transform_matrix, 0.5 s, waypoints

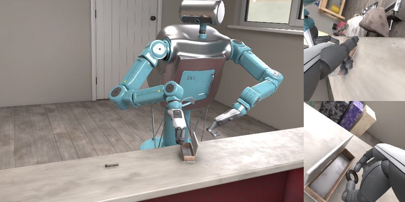R 588 -300 46, 0 2 -100, 95 -32 0, 14, tips 17 26 106, 18 65 108, 6 45 65. L 606 -108 44, 31 -22 -92, 40 91 -8, 0, tips 65 -96 80, 22 -61 92, 5 -62 96. Camera 1637 -886 557, -88 39 -27, 39 92 4
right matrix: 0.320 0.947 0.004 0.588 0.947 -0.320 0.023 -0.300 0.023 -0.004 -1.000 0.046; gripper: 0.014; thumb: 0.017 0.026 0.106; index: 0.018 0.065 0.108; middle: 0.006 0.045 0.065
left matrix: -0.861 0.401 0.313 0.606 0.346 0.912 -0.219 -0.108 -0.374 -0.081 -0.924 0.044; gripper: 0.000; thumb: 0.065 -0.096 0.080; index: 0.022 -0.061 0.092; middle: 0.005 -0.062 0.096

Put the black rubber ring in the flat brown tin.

right matrix: 0.312 0.950 0.004 0.591 0.950 -0.312 0.023 -0.294 0.023 -0.004 -1.000 0.044; gripper: 0.000; thumb: 0.017 0.028 0.105; index: 0.019 0.060 0.106
left matrix: -0.861 0.401 0.313 0.606 0.345 0.912 -0.220 -0.108 -0.374 -0.081 -0.924 0.044; thumb: 0.064 -0.096 0.080
